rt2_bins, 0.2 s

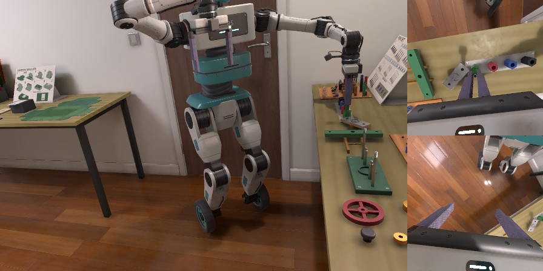R 388 -209 1076, 0 0 -100, 0 100 0, 128. L 506 350 825, 0 0 -100, -74 67 0, 12. Base. Camera 1389 -687 1264, -86 34 -39, 42 90 -13

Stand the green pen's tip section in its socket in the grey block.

0 128 128 128 128 128 128 0 128 128 126 128 128 128 254 128 128 128
